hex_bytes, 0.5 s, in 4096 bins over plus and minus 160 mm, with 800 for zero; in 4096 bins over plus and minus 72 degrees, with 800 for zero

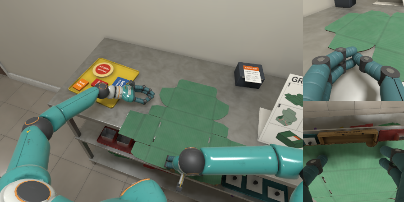R 121 748 265, 4 96 26, -95 -5 32, 89, tips 0 -54 146, 12 53 147, -12 53 147. L 0 738 613, 93 34 17, 14 10 -99, 0, tips 0 6 144, 12 -2 146, -12 -2 146. Base. Camera 1633, 0 79 62, 100 0 0

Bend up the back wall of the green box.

8657EE98C8008008004A18008008008008008008008008007E07B495383F82D77BFFF800800800800800800800800800800800800
